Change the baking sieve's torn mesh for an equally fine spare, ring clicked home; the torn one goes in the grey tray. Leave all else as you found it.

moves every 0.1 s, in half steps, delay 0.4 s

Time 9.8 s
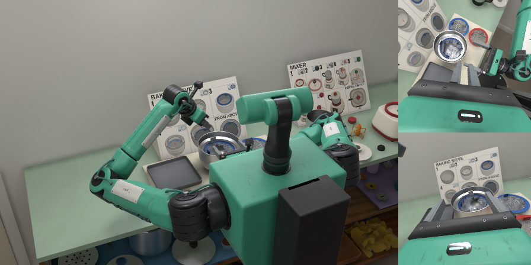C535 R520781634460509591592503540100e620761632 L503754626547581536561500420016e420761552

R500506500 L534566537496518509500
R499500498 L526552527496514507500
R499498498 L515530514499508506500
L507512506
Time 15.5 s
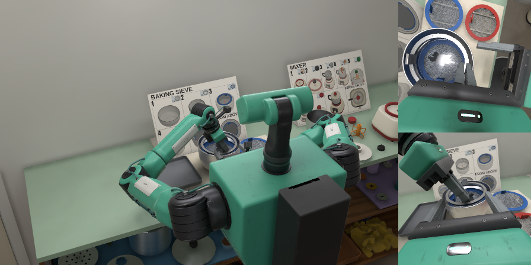C535 R522788637462515591592499539100e622762631 L520792643541590517538500408004e441770565

R470500521465500485466 L410490440
R467506525465500485500 L407496437
R466508527465498485500 L407496435
R468510529464498487500 L409496436
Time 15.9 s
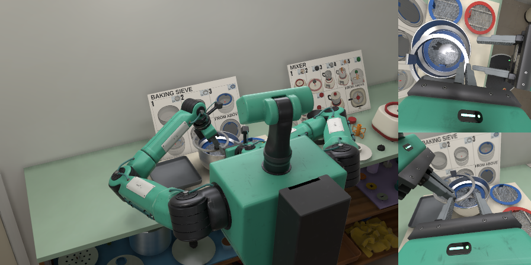C535 R521782637464539585592499539044e622755633 L510784636541590517539500408004e433767561

R468508527464500487500 L409494438
R466508527465500485500 L409494438
R466508527467498485500 L409496438
R471510526468498488500 L409496438
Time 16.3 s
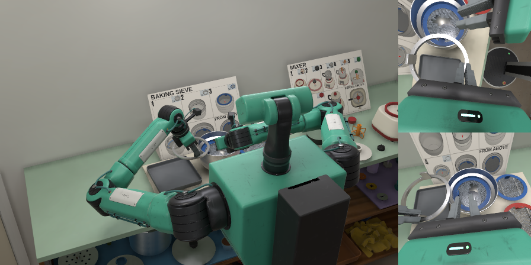C535 R514784643470564570592499540020e618750635 L489783622541590517539500408004e417768546

R476506523472500489500 L411494438
R482504516480500491500 L411494436
R489500510487500495500 L411494436
R497500503 L411496438
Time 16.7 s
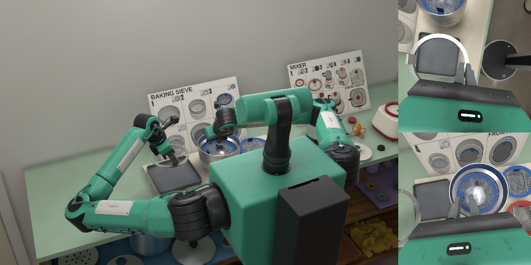C535 R506786649478583551591499541020e611747636 L469782609541590517539500408004e405767527

L411494438
L412494439
L416496441500500502500
L430496451
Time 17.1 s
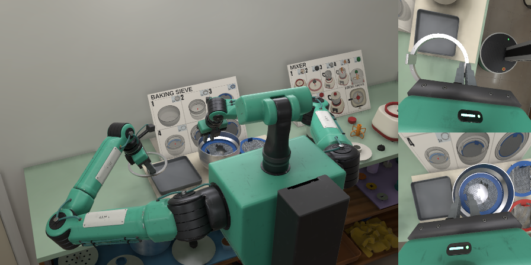C535 R502787653484591538591499541020e604746637 L449781595541590517538500408004e396763506

L447496464
L470496478
L488496489
hold
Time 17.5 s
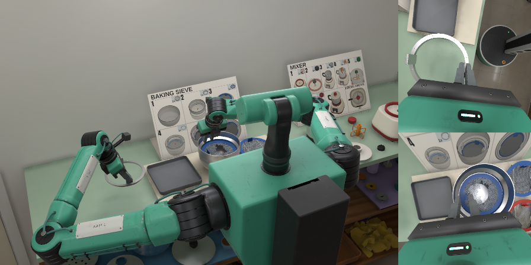C535 R502787653483591538591499541020e604746637 L428781581541590517539500408004e392755482

L500498498
hold
hold
hold
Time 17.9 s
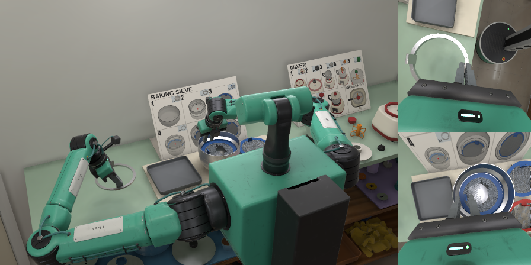C535 R502788653483591538591499541020e604746637 L423780578541590516538499408004e392753479

hold
R504498501 L506498501
R506498501
hold
L504496499
hold
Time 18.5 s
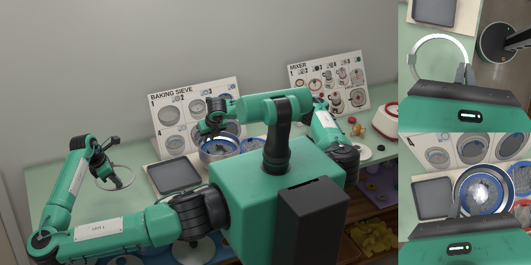C535 R502788653483591538591499541020e604746636 L423781578541590516539499408004e392753479

hold
R502508500
R502520500
R502536500500502500500
R503546503500504502500
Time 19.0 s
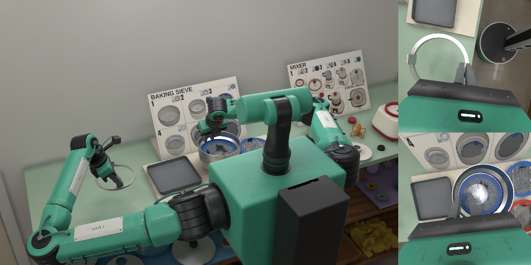C535 R502788653483591538591499541020e604746636 L424780578541590516539499408004e392753479

R502550500
R502544500500502500500
R502532499
R502516499
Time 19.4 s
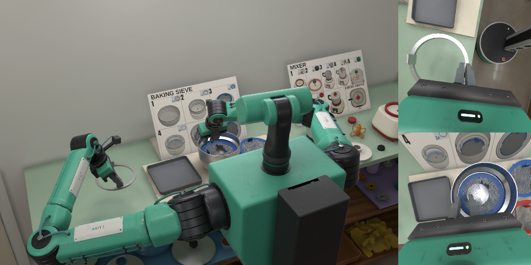C535 R502792653484591538592499540020e604749636 L424780578541590516539499408004e392753479

R502506499
R502502499
hold
R502498499500500500480
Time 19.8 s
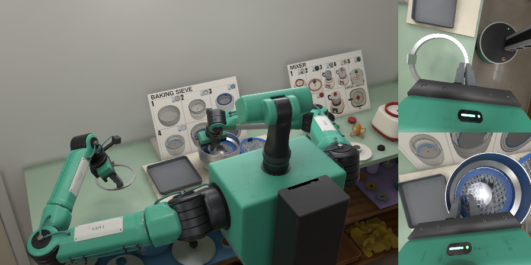C535 R502802654484591538592500539020e604754635 L424780578541590516539499408004e392753479

hold
hold
hold
hold
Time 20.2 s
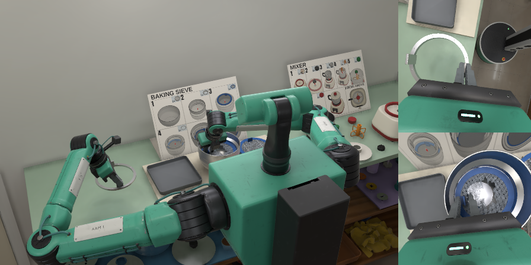C535 R502803654484591538592500539018e604754635 L424780578541590516539499408004e392753479

hold
R502494499
R504488499
R504472501
R500456500
R495442497
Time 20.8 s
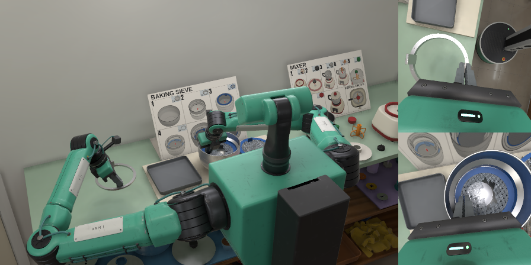C535 R502803654484591538592500539003e604754635 L424780578541590516539499408004e392753479

R488436491
R467444483
R446462476
R425480471e419484496
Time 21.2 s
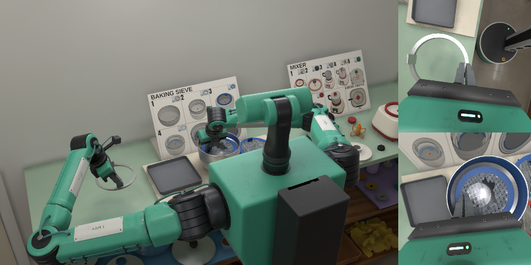C535 R502796654484591538592500539003e604750636 L424780578541590516539499408004e392753479

R412492463
R407496460
R407498460501500502500
R410500463
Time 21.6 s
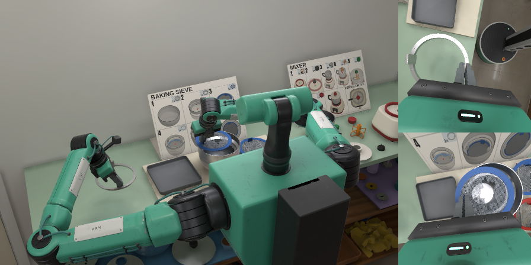C535 R495787651484591538592500539003e596746636 L424780578541590516539499408004e392753479

R414508464
R427524469
R445546474
R467570483
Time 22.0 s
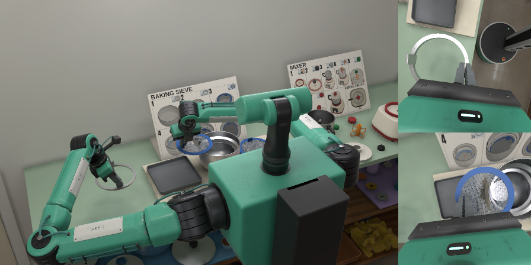C535 R474786642484591538592500539003e575745633 L424780578541590516538499408004e392753479

R484584492
R495578497
R501564496
R503540497
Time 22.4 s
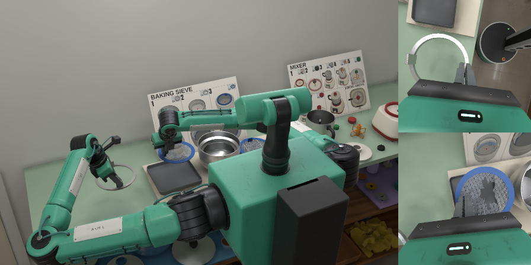C535 R456794635484591539592500539003e557750625 L424780578541590516539499408004e392754479

R502518499
R502506499
R502500499
hold
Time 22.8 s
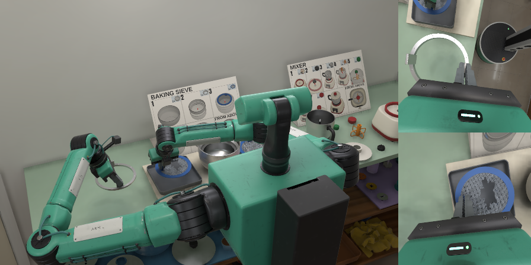C535 R455809635484591538592500539003e557756623 L424780578541590516538499408004e392754479

hold
hold
R502502500
R501510502
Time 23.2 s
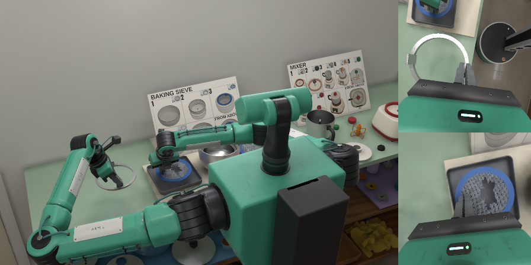C535 R455812634484591538592500539003e557758622 L424780578541590516539499408004e392754479

R501520502
R501528502
R502528500
R504524501
R504514501
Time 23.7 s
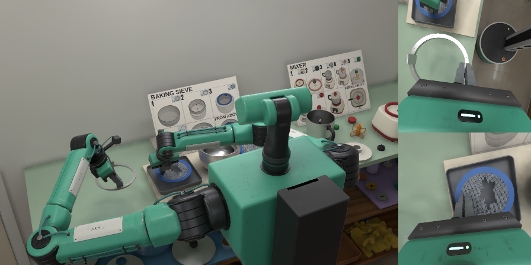C535 R454814635484591538592500539003e556759622 L424780578541590516539499408004e392754479

R502504499
hold
R502498499500500500519
hold
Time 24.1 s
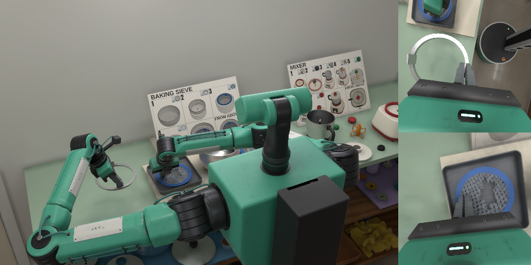C535 R454820636484591538592500539003e556762621 L424780578541590516539499408004e392754479

hold
hold
hold
hold
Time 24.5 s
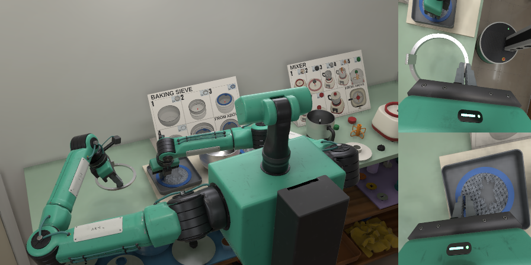C535 R454820635484591538592500539017e556762621 L424780578541590516538499408004e392754479

R502488499
R504474499500502500500e497484503
R511458505500506500500e502474509
R522444512500510500500
R538436522500520500500
R554432530500528500504
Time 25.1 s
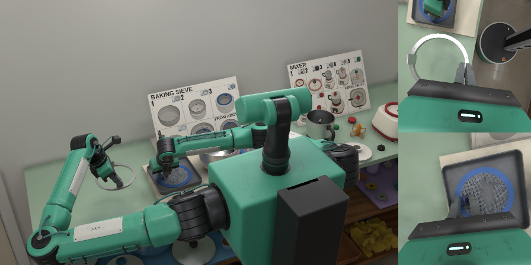C535 R454820635484591538592500539022e556761621 L424780578541590516539499408004e392754479

R563434537500534500500
R570436541500536498500
R572438541500538498500
R572440541500538500500
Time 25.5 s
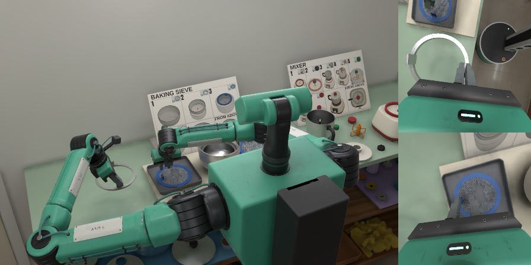C535 R459808638487591540595500530022e559755624 L424780578541590516539499408004e392753479

R575452544500538500500
R579464547500538500500
R583480548500538498500
R584490550500538498500
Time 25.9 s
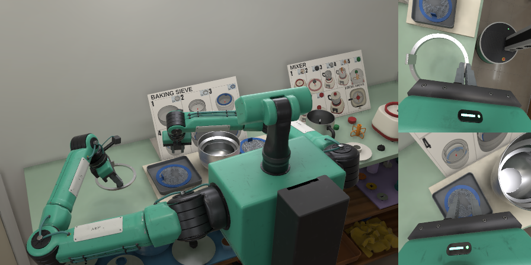C535 R473794647499591542600500504026e567749629 L424780578541590516539499408004e392753479

R586496551500538500500e547496512
R586498551500536500500e550482513
R588498551500536498500e547472512
R589498549500538498500e543478509
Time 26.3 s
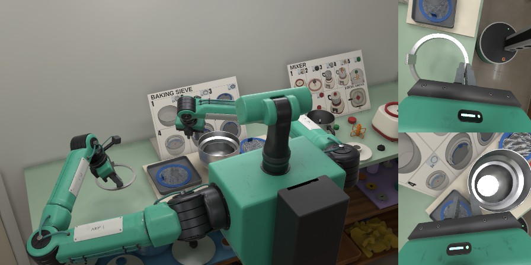C535 R492786659512591540596500471026e580747634 L424780578541590516539499408004e392753479

R587500549500538500500e544478507
R586502551500536500500e544480505
R584508550500536500500
R581522545500538500500
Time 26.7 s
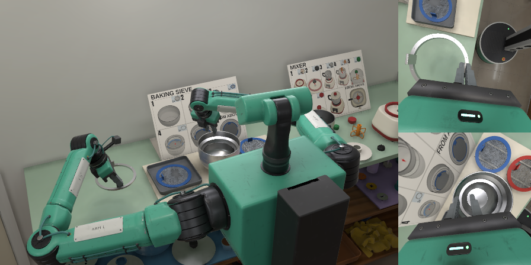C535 R509786669522591536586500449026e589743636 L424780578541590516539499408004e392754479

R577536544500538500500
R574548542500536498500
R571552539502532499500
R563552535502526500500
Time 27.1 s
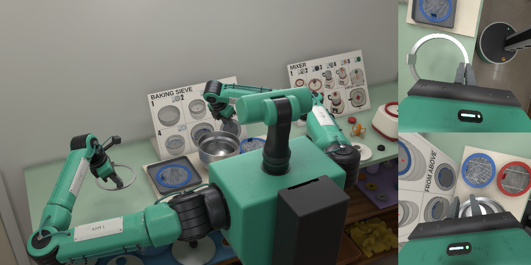C535 R529788682532591527565500424026e601741637 L424780578541590516539499408004e392754479

R552542530500516500500
R538530520500508500500
R520514509502504500500
R510504502
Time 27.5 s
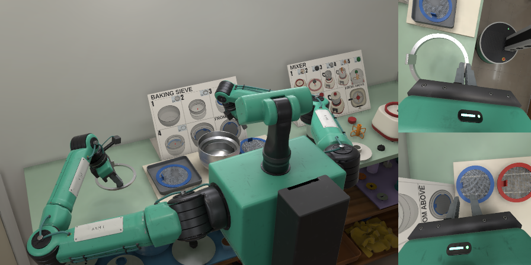C535 R543798690538591519545499411026e605745637 L424780578541590516539499408004e392754479

hold
hold
hold
hold
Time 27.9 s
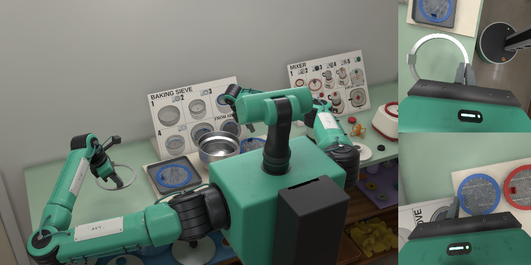C535 R551805696539591515537500407026e608749636 L424780578541590516539499408004e392754479

R502508500e489498501
R501520502
R501534502
R500546502
R501546502
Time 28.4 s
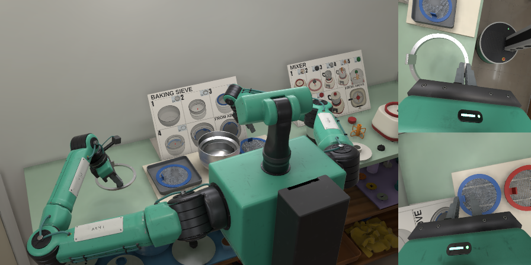C535 R551806696539591516537500407026e608749636 L424780578541590516539499408004e392753479

R502542500
R502528499
R502516499
R502506499
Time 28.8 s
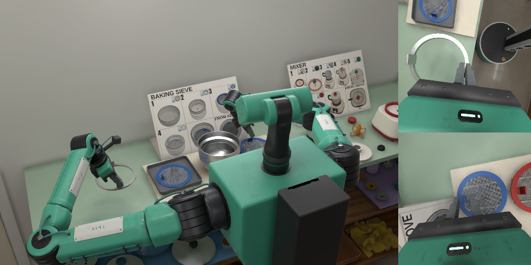C535 R551814697539591516537500407026e606751636 L424780578541590516539499408004e392753479

hold
hold
R502498499500500500474
hold
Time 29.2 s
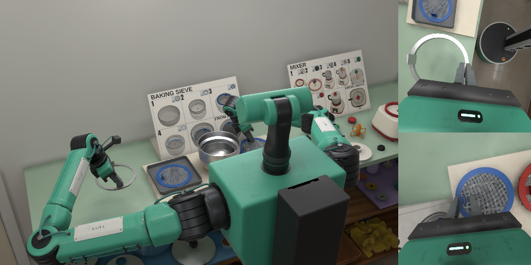C535 R551820697539591516537500407026e605755635 L424780578541590516539499408004e392753479

hold
hold
hold
hold
R502494499
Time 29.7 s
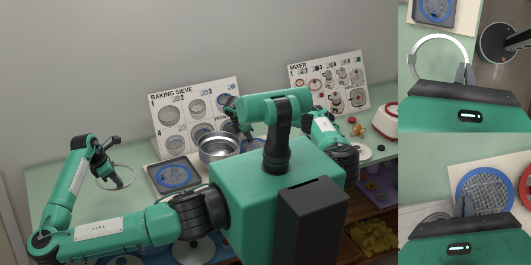C535 R551820697539591516537500407003e605755635 L424780578541590516539499408004e392753479

R500488498
R499474498500494500500
R497462497500488500500
R491448494500478502500
R488440491500470502500
R486436488500466500500e515464506
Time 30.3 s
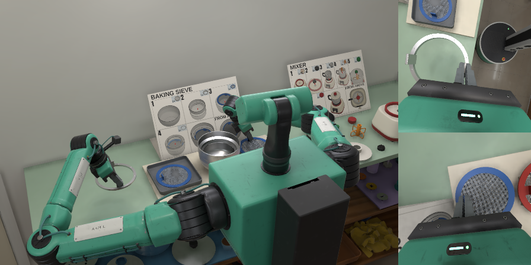C535 R551819697539591516537500407003e605755635 L424780578541590516539499408004e392753479

R486436488500464500500
R485434488498462500500
R485436486498462500500
R482440483500464500500 L511498505
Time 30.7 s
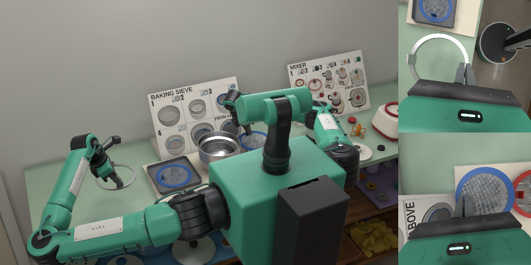C535 R549808696536591522551500414003e609750636 L424780578541590516538499408004e392753479

R477450478500464502500 L522500512
R466464471500462502500 L538500522
R456478462500462500500 L553502534
R449490456500464500500 L565504543
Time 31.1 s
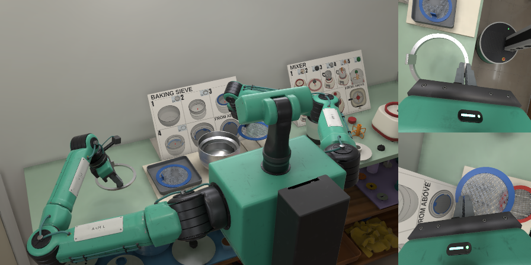C535 R545794693529591531574499432003e614742636 L424780578541590516539499408004e392753479

R444496451500464500500e485494502 L573504547
R443500448500462500500 L576504548
R445498449500462500500 L576504548
R447500449500464502500 L576504548
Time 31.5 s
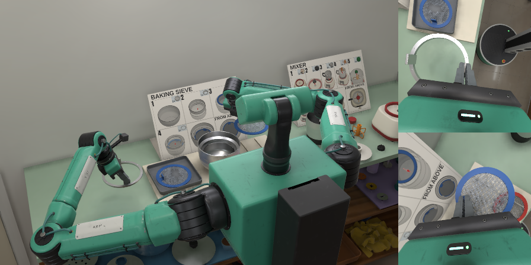C535 R536786686518591539591500459003e615739637 L433781584541590516538499408004e393758490

R447500449500464502500 L574506548
R447500447498464500500 L565502543
R449500448498464500500 L553502534
R449500448500462502500 L536500521
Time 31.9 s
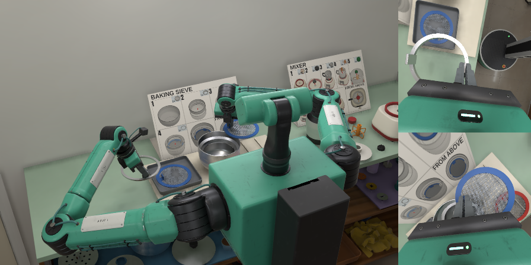C535 R525786676508590542599499483003e613738637 L447783594540590516538499408004e395763502

R453502449500464502500 L520500511
R460504455500468500500 L510498502
R468506465500474500500
R479506476500482500500e492500500
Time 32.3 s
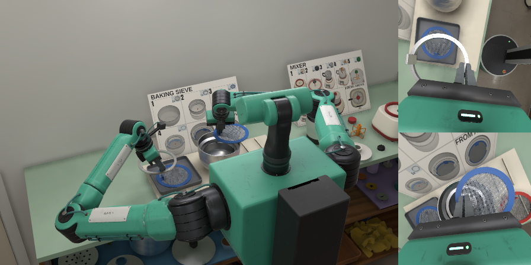C535 R513786665496591542599499511003e608739637 L461784604540590516538499408004e400767517

R491502487500490500500
hold
hold
R502498499
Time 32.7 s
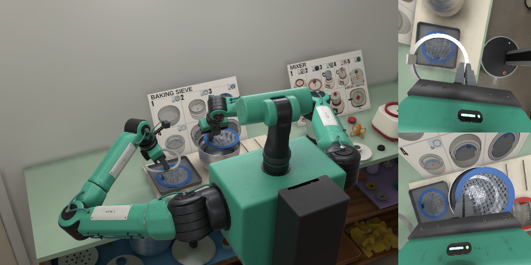C535 R503788655486591539594500535003e605740637 L464784606540590516538500408004e401768519

hold
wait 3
L500498498
hold
hold
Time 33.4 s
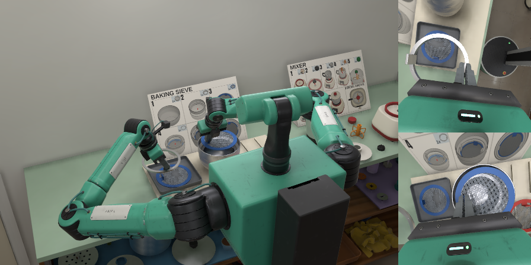C535 R502788654484591539592499539003e604739637 L463784606541590516538500408004e401767519

hold
R502504499
R502514499501500502500
R500526498
R500536498
R502538499
R502536499
R502530499
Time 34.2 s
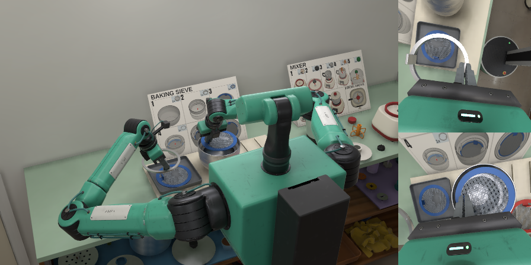C535 R502790654484591539592500539003e604740637 L463784605541590516538500408004e401767519

R500522498
R500516498
R502510499
R502506499
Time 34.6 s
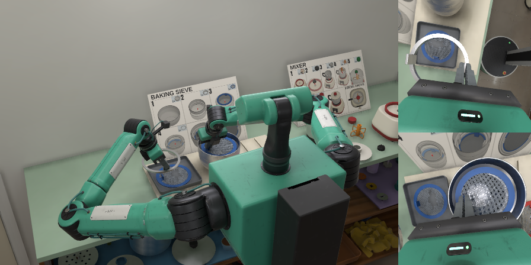C535 R502798654483591539592500539003e604745637 L463784606541590516538500408004e401767519

hold
hold
R502498499500500500515
hold
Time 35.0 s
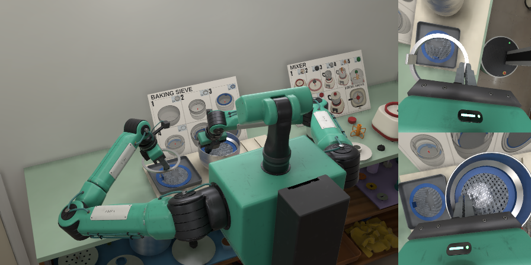C535 R502803654483591539592500539003e604747636 L463784605541590516538500408004e401767519

hold
hold
hold
hold
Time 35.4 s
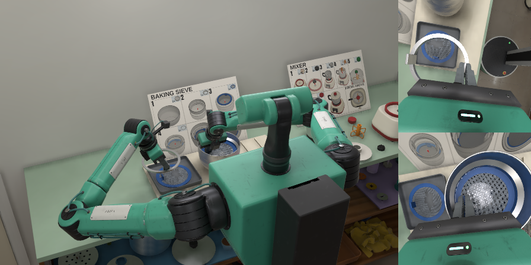C535 R502803654483591539592500539018e604747636 L463784605541590516538500408004e401767519

hold
hold
R500498498
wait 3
R500488498
R500474498 L504498501
R502456499498502501500 L511498505
R504444499493504502500 L524498512
R511442507486506507500 L546498528
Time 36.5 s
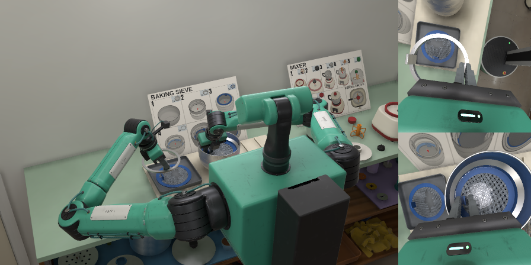C535 R502802654483591539592500539018e604747636 L463784606541590516538500408004e401767519

R522448518479510509500 L566500541
R537462532474514512500 L581500554
R547476541470516513482 L590498560
R556488547468516512500 L594498559
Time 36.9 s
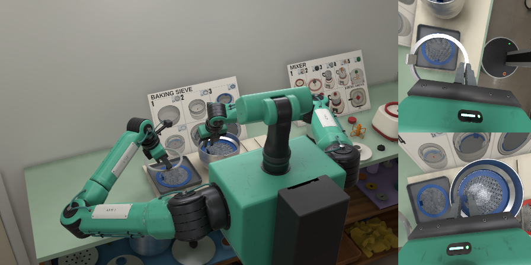C535 R502793654483592536593503537018e605744637 L467784608541590516538500408004e402768521

R559492552468516512500e547504493 L592498559
R559494552470516513500 L590498558
R559492552470516513500 L590498558502500499500
R558494550470514513500 L591502556
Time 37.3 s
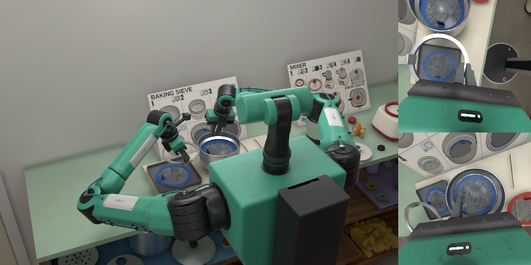C535 R512786663477596516595520523000e616743636 L487785622540590516538499408004e415769542

R554494549470514513500 L586504553
R545494540475512510500 L574506542
R532496529482510506500 L557506529
R517496515491506504500 L533504515
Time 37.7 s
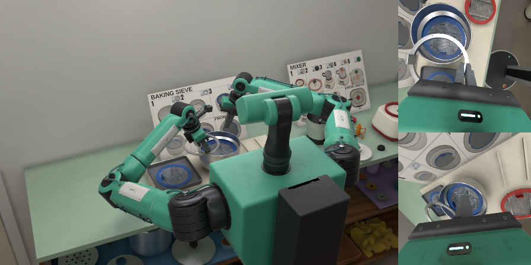C535 R525785675468595496594533505000e625745634 L507785636541590516538500408004e430768559

R505496503 L515500506
R500496498500500500500 L504498499
R500498498 Le508508500
hold
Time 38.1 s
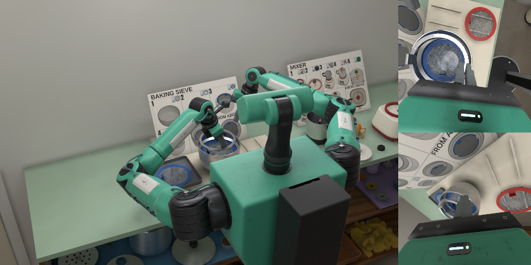C535 R533784683461591484592538493000e627747634 L520787643540590517538500408004e440767567

hold
L499498498
hold
R497496495 L497498497
